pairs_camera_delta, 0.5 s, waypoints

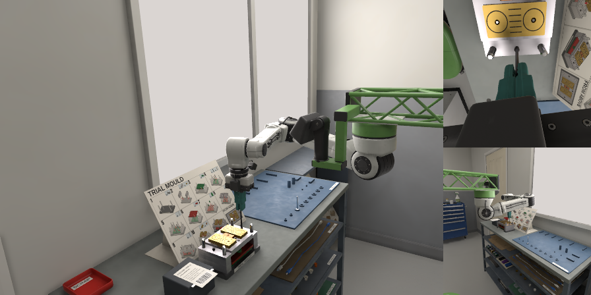R 70 217 1266, 6 96 26, -88 -8 48, 4. Base. Camera 717, -6 -96 -26

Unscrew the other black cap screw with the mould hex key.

position x=+0 y=+1 z=+0 rotation rx=-4.1 ry=-64.6 rz=-17.8 grip=-4 | base forward=+0 left=+0 turn_left=+0.0
